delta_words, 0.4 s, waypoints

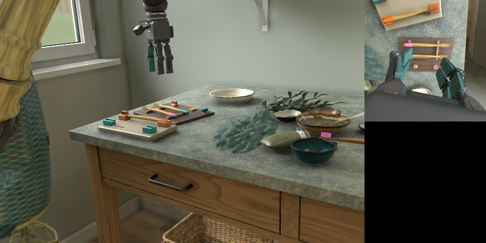R -81 160 1193, 0 100 0, -41 0 91, 69. Camera 327, -2 28 96, 100 6 0

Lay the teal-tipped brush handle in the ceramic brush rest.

R right 36 up 10 away 11 ccw 24 close 35
